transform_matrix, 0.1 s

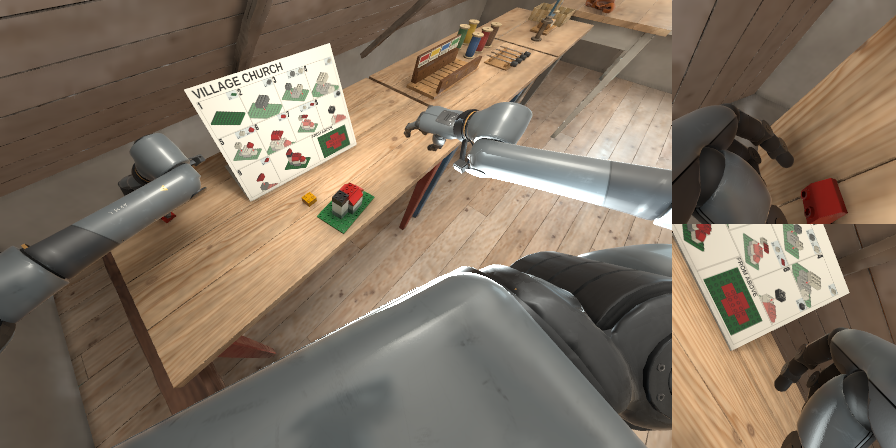R 499 -478 129, 46 -27 -85, 83 47 31, 36, tips 17 10 123, 27 82 125, 6 43 75, -13 40 66. L 646 250 50, -15 32 -94, -77 -63 -9, 35, tips 17 -10 124, 27 -82 125, 6 -43 75, -13 -40 66. Camera 113 -30 532, 49 -23 -84, -43 -90 0
right matrix: -0.312 0.830 0.462 0.499 0.843 0.466 -0.269 -0.478 -0.438 0.306 -0.845 0.129; gripper: 0.036; thumb: 0.017 0.010 0.123; index: 0.027 0.082 0.125; middle: 0.006 0.043 0.075; ring: -0.013 0.040 0.066
left matrix: 0.620 -0.771 -0.148 0.646 -0.708 -0.630 0.319 0.250 -0.339 -0.093 -0.936 0.050; gripper: 0.035; thumb: 0.017 -0.010 0.124; index: 0.027 -0.082 0.125; middle: 0.006 -0.043 0.075; ring: -0.013 -0.040 0.066

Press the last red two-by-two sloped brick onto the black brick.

right thumb: 0.016 0.010 0.123; index: 0.026 0.082 0.125; middle: 0.006 0.044 0.075
left matrix: 0.622 -0.769 -0.149 0.646 -0.705 -0.633 0.319 0.250 -0.340 -0.093 -0.936 0.044; gripper: 0.030; thumb: 0.017 -0.014 0.124; index: 0.027 -0.077 0.125; middle: 0.006 -0.043 0.074
